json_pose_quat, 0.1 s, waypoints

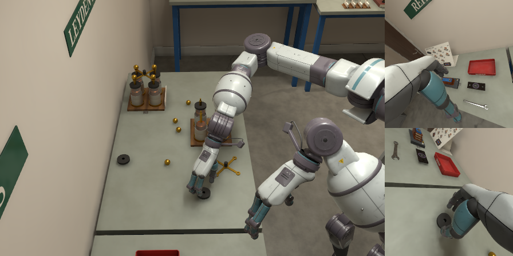R 655 -443 60, -1 0 -100, 98 18 -1, 60, tips 21 18 153, 30 98 155, 6 99 154. L 778 -31 401, 0 0 -100, -100 0 0, 119, tips 22 14 152, 30 -130 154, 6 -130 154. Base. Camera 1322 351 1243, -46 -60 -65, -79 62 -1
{"right": {"position": [0.655, -0.443, 0.060], "rotation": [0.004, -0.639, -0.769, 0.001], "gripper": 0.060, "thumb": [0.021, 0.018, 0.153], "index": [0.030, 0.098, 0.155], "middle": [0.006, 0.099, 0.154]}, "left": {"position": [0.778, -0.031, 0.401], "rotation": [0.001, 0.707, -0.707, -0.002], "gripper": 0.119, "thumb": [0.022, 0.014, 0.152], "index": [0.030, -0.130, 0.154], "middle": [0.006, -0.130, 0.154]}, "base": [0.000, 0.000, 0.000]}

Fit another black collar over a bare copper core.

{"right": {"position": [0.657, -0.442, 0.046], "rotation": [0.000, -0.636, -0.772, -0.001], "gripper": 0.061, "thumb": [0.022, 0.017, 0.153], "index": [0.030, 0.099, 0.155], "middle": [0.005, 0.099, 0.154]}, "left": {"position": [0.777, -0.031, 0.401], "rotation": [0.000, 0.707, -0.707, 0.000]}, "base": [0.000, 0.001, 0.001]}
